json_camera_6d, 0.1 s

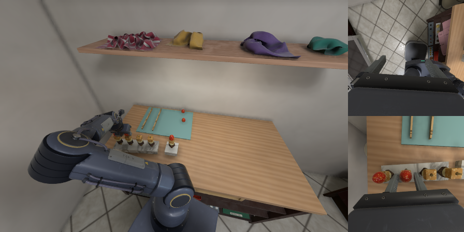R -313 117 764, 2 45 89, 100 3 -3, 42. L -466 301 105, 0 73 69, 44 -62 65, 110. Base. Head -64 43. Camera 1576, 0 -73 -69
{"right": {"position": [-0.313, 0.117, 0.764], "rotation": [0.042, -0.892, 0.450, 0.999, 0.030, -0.034], "gripper": 0.042}, "left": {"position": [-0.466, 0.301, 0.105], "rotation": [-0.900, -0.299, 0.318, 0.437, -0.618, 0.654], "gripper": 0.110}, "base": [0.000, 0.000, 0.000], "head": [-1.119, 0.756]}

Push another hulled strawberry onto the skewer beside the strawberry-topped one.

{"right": {"position": [-0.313, 0.115, 0.763], "rotation": [0.043, -0.892, 0.451, 0.999, 0.031, -0.034], "gripper": 0.042}, "left": {"position": [-0.466, 0.301, 0.105], "rotation": [-0.900, -0.299, 0.318, 0.437, -0.617, 0.655], "gripper": 0.110}, "base": [0.000, 0.000, 0.000], "head": [-1.119, 0.756]}
